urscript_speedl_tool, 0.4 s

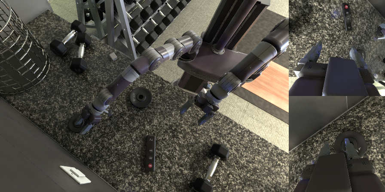R -272 852 222, -62 61 -50, -54 14 83, 52. L 261 726 248, -46 81 -36, -86 -31 40, 94. Camera 1744, 5 90 43, 100 -6 0

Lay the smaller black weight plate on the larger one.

speedl(in_tool([-0.014, -0.009, -0.009, 0.02, -0.07, -0.22]), a=5) # right
rq_move(114) # right
speedl(in_tool([0.000, 0.000, 0.000, 0.00, 0.00, 0.00]), a=5) # left
rq_move(0) # left
